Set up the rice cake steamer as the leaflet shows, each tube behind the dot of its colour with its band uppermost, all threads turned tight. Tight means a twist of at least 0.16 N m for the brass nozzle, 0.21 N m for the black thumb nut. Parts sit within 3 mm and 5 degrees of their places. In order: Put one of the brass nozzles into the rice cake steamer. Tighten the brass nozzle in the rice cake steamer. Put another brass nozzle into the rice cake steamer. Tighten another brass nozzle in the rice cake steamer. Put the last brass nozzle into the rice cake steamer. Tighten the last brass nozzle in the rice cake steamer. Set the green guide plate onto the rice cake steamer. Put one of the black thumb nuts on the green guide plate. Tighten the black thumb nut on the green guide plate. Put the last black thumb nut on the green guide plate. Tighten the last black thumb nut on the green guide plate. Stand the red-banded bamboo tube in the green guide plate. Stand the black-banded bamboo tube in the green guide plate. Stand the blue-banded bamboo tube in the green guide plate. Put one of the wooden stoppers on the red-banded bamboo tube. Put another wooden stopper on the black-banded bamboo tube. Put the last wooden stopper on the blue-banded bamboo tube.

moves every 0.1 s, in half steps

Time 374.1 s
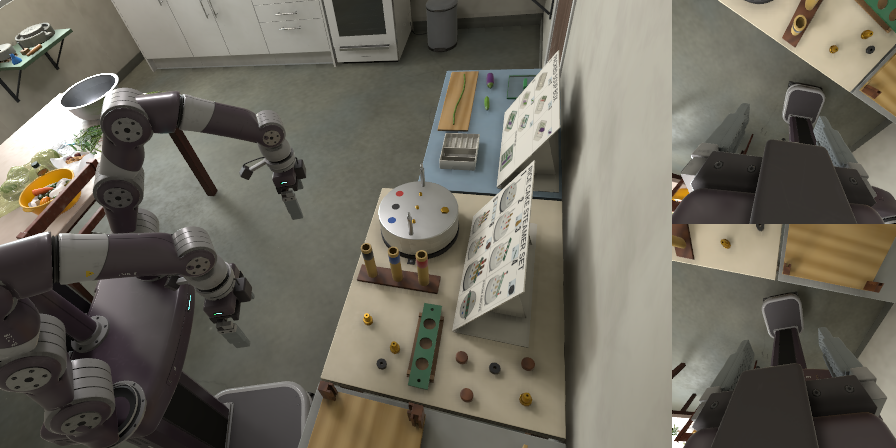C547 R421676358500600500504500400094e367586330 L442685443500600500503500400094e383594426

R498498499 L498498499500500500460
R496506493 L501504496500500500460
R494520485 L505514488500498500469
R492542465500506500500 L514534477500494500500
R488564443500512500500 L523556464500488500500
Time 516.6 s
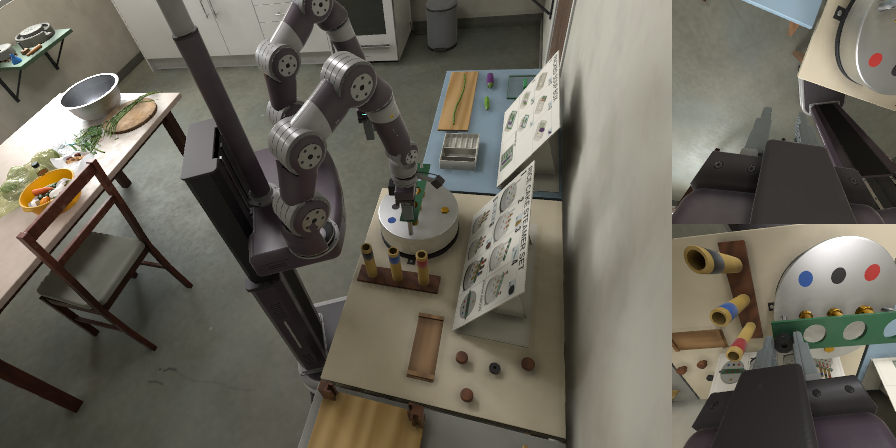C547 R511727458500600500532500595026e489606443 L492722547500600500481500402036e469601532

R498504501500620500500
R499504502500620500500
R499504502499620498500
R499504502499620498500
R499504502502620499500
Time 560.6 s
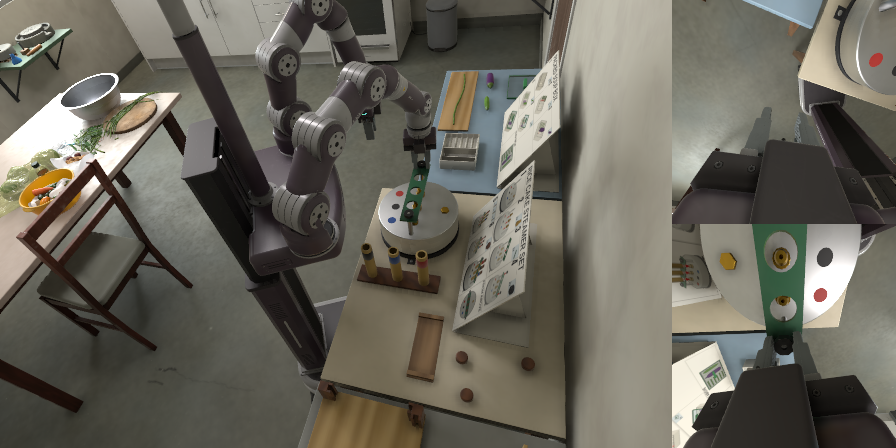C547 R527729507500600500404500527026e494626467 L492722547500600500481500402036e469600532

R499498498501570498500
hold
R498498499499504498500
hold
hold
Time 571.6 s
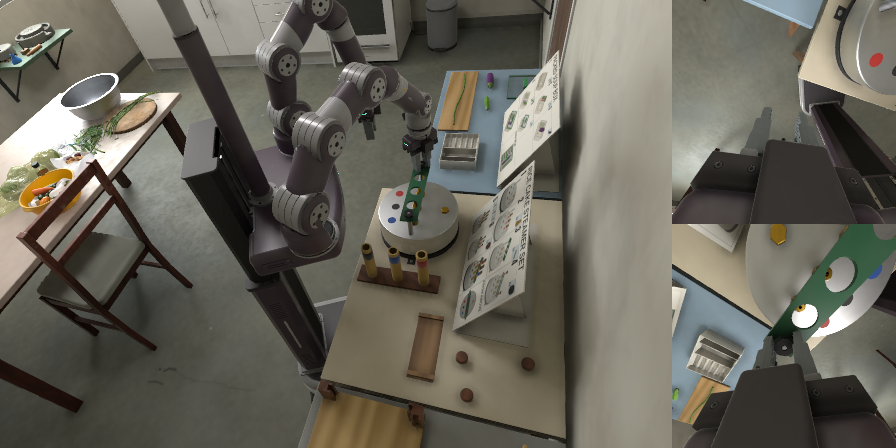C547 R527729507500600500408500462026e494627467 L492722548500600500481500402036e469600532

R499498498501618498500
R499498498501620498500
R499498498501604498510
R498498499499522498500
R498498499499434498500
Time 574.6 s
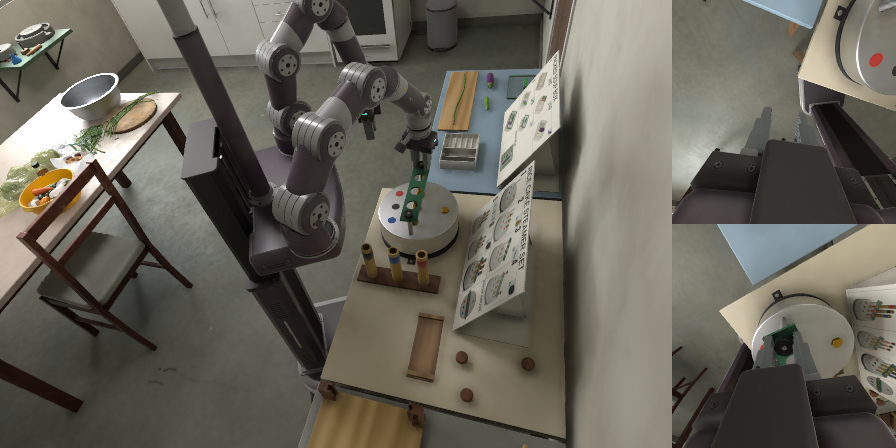C547 R527729507500600500576500435026e494626467 L492722547500600500481500402036e469600532

R498498499500618500500
R498498499500620500500
R498498499501618498500
R498498499501618498500
R498498499500620500500
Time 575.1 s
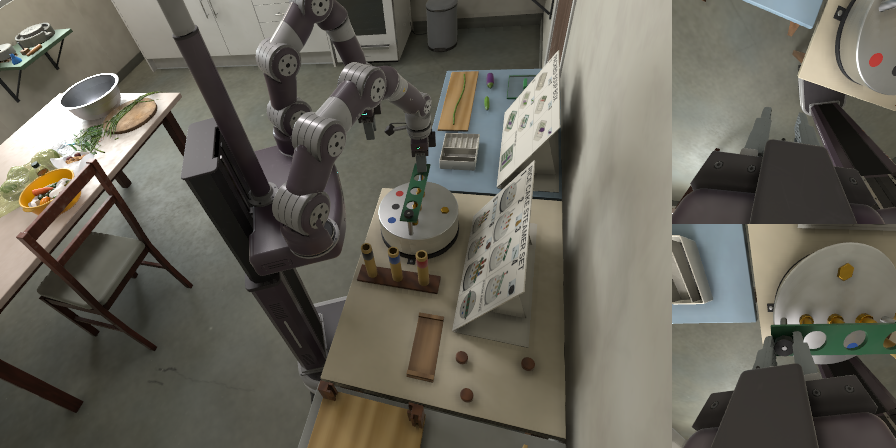C547 R527730507500600500475500403026e494626467 L492722547500600500481500402036e469600532

R498498499502620499500
R498498499502618499500
R498498501502618499500
R498498499502612499500
R499498498499572498500
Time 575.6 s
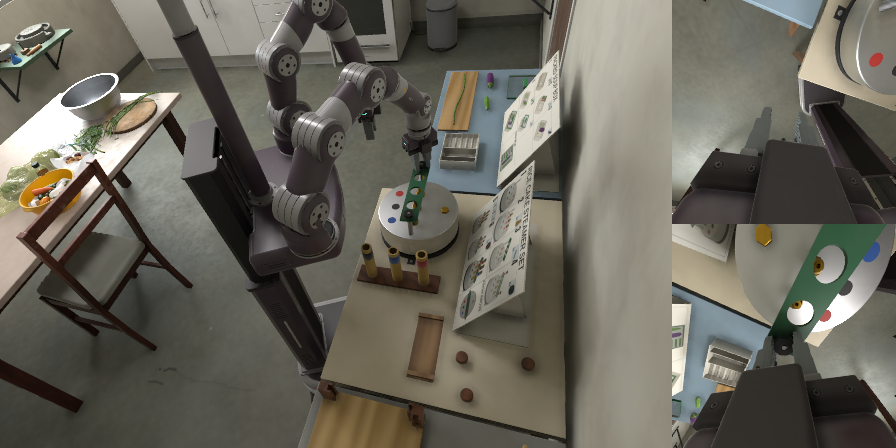C547 R527730507500600500404500473026e494626467 L492722547500600500481500402036e469600532

hold
hold
R499498498502504499500
hold
hold
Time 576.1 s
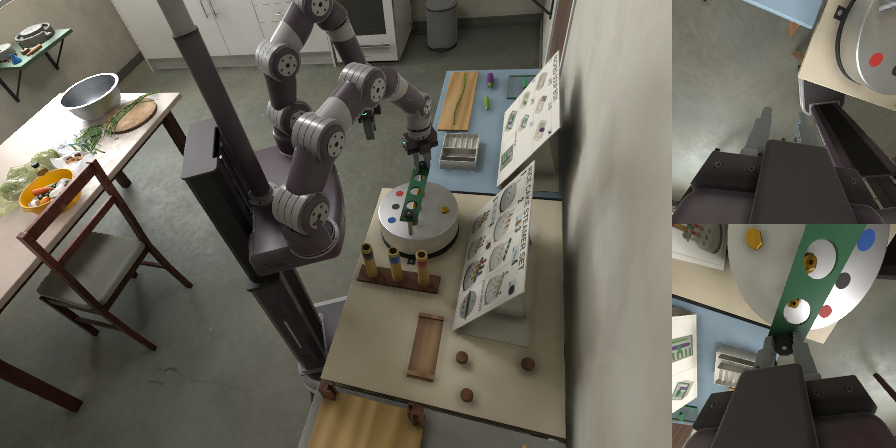C547 R527730507500600500403500478026e494627467 L492722547500600500481500402036e469600532

R499498498500502500514
hold
hold
R497498497
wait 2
R498496499
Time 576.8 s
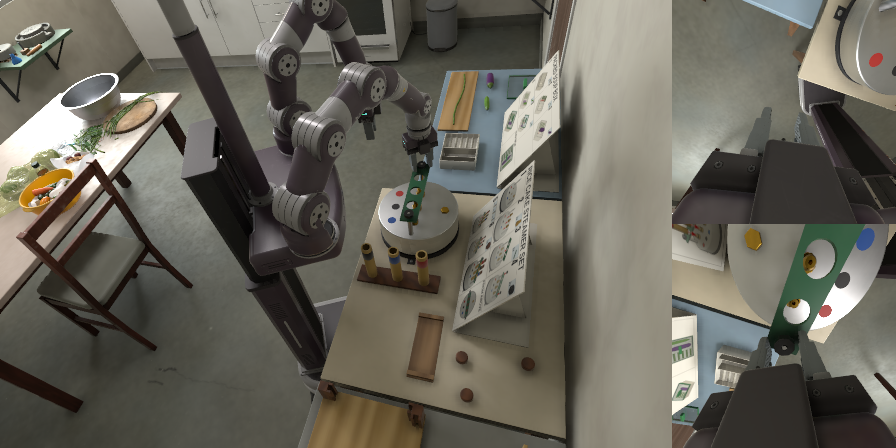C547 R527729507500600500402500478040e494626467 L492722547500600500481500402036e469600532

R499490498
R499482498
R498472494
R498466486
R497468461
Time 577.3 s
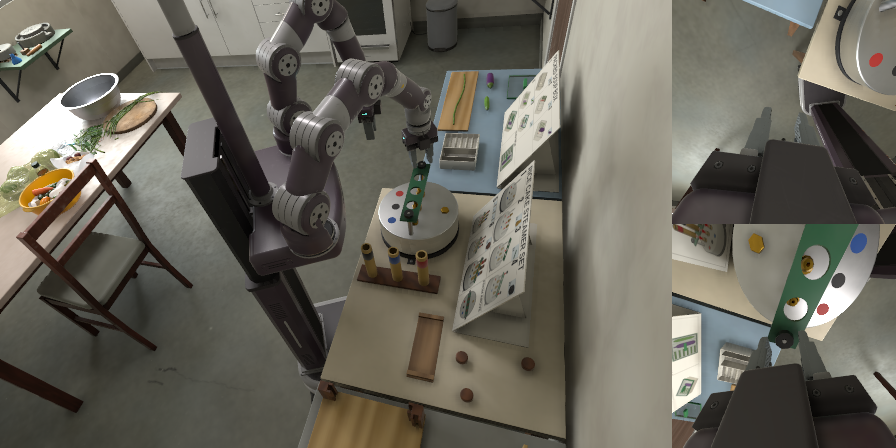C547 R527724506500600500402500478040e492623465 L492722548500600500481500402036e469600532

R495474435500500500512
R491478407
R483480386
R478484375499498502500
R475488372499496502500
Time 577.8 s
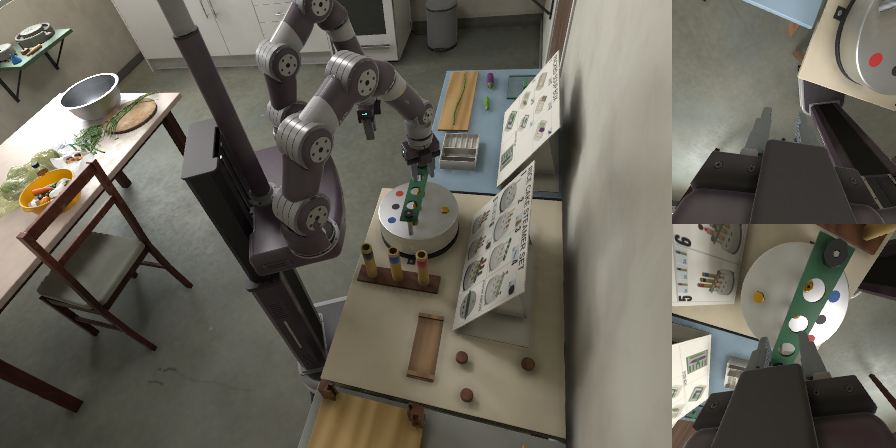C547 R525719481500600501403500478048e490610450 L492722547500600500481500402036e469600532

R475492372498496501500
R476498374498496501500
R476510374
R476522374
R476532382
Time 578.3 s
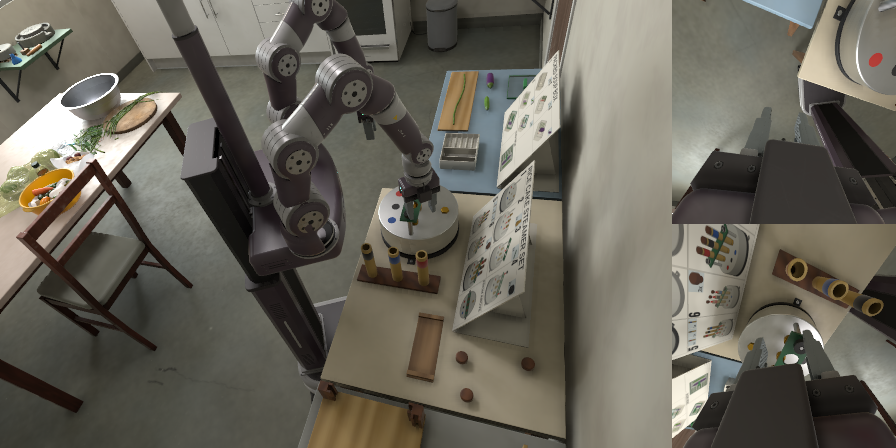C547 R519721447500600501403500475052e487603432 L492722547500600500481500402036e469601532

R476538397
R481536420
R488530443
R492530467
R494530487
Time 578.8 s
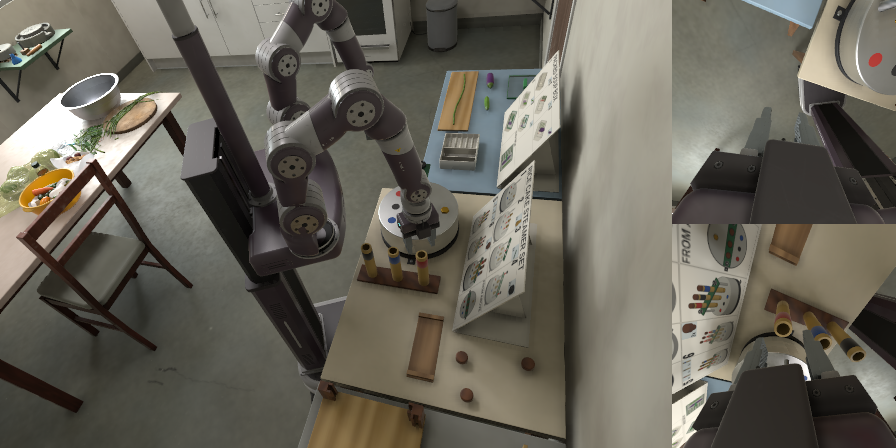C547 R515730428500600501403500475052e492608424 L492722547500600500481500402036e469600532

R497522497
R498514499
hold
hold
hold
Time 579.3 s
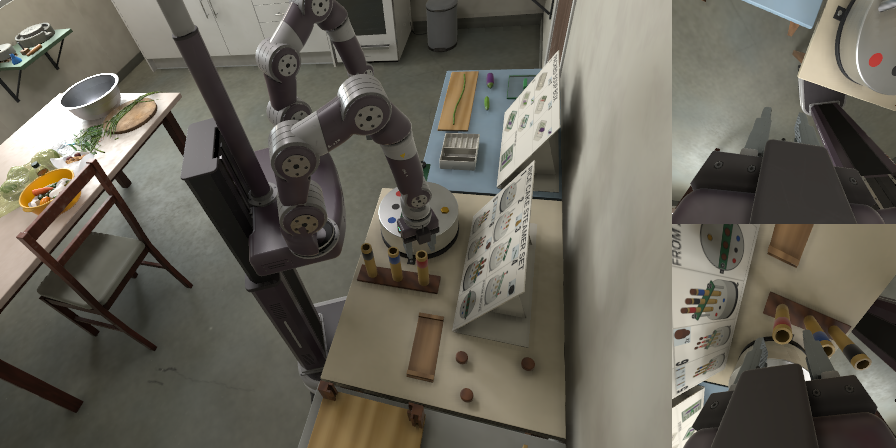C547 R515734428500600500403500475052e495610424 L492722547500600500481500402036e469600532

hold
hold
hold
hold
hold
hold
R498500501
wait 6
R499508498
R499518498
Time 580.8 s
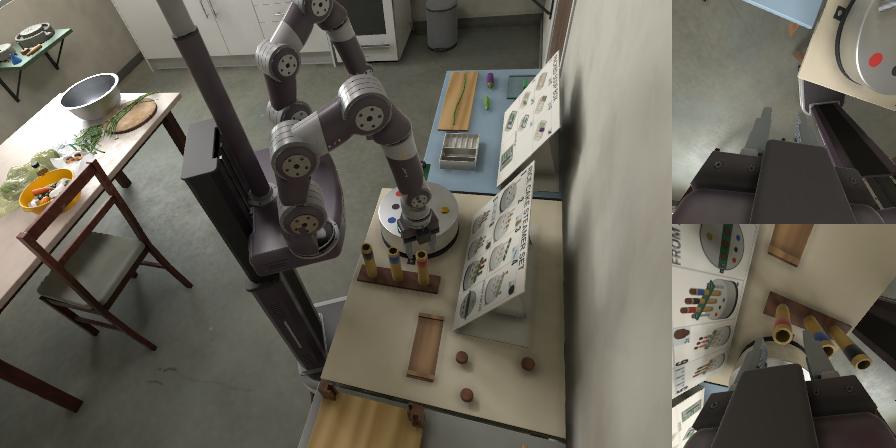C547 R515735428500600500403500475052e495611425 L492722547500600500481500402036e469600532

R500534500
R500548500
R500550500
R500542500
R498532499499498498500e507530502 Le501500502
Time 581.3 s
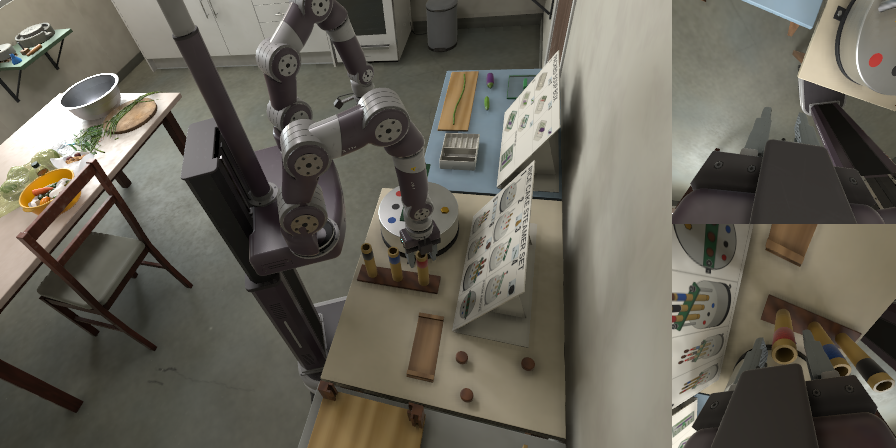C547 R516746428499600500403499475052e503621426 L492722547500600500481500402036e469600532

R498520499e500520500
Re498510499
hold
hold
R500500500500500500460
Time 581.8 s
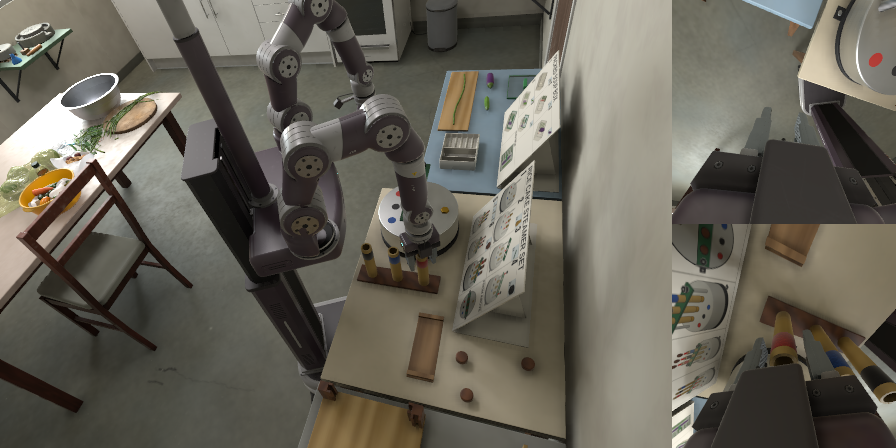C547 R516749428500600500403500475052e503624426 L492722547500600500481500402036e469601532

R500500500500500500460
R498500499500500500460
R498500499500500500490
R498500499500500500490
R498500499500500500490
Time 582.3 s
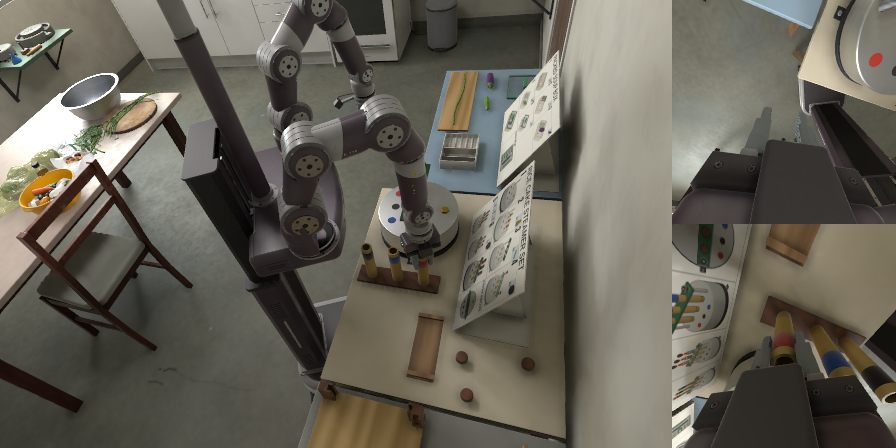C547 R516749428500600500403500475031e503624426 L492722547500600500481500402036e469601532

hold
hold
hold
hold
R498490499
R498480499
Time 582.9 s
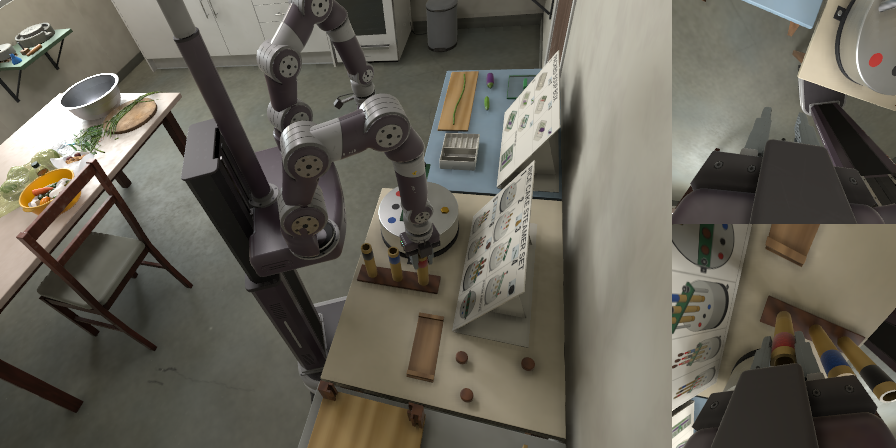C547 R516748428500600500403500475031e502623426 L492722547500600500481500402036e469601532

R500462500
R502446506
R513428523
R527416544501498502500
R537410564501496502500
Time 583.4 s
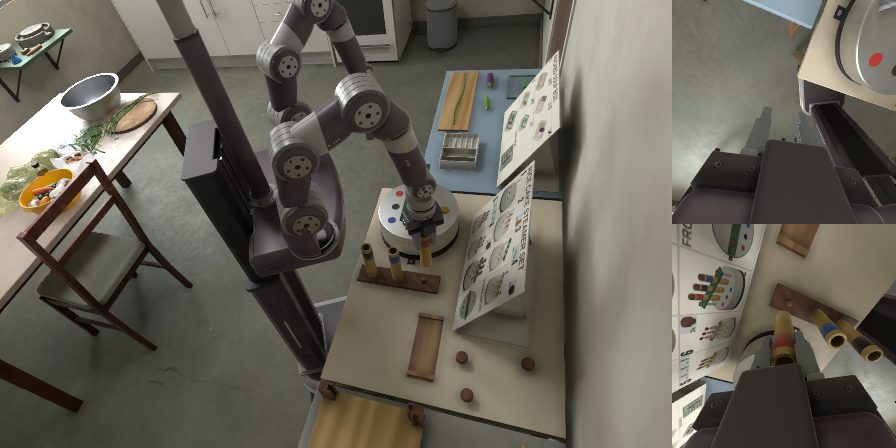C547 R520730435500600499404500474031e494611427 L492722547500600500481500402036e469601532

R543410577502496501500
R544412585502496501500
R541414592502494499500
R533420599502494499500
R523428606501494502500
